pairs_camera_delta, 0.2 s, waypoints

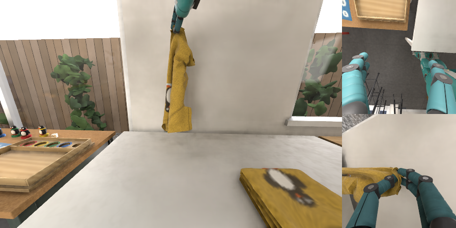R 19 -348 479, -20 7 98, 11 -99 9, 0, tips 0 -7 145, 12 5 147, -12 5 147. L -454 -111 120, 0 97 26, 100 2 -5, 126, tips 0 75 145, 12 -74 147, -12 -74 147. Base. Head 3 15. Camera 305, 0 -97 -26

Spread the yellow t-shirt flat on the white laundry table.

R: position x=+5 y=+6 z=-1 rotation rx=-1.0 ry=-4.7 rz=-1.8 thumb thumb_x=+0 thumb_y=+26 thumb_z=-15 index index_x=+0 index_y=-20 index_z=-11 middle middle_x=+0 middle_y=-20 middle_z=-11 | L: position x=+0 y=+0 z=+0 | base forward=+0 left=+0 turn_left=+0.0
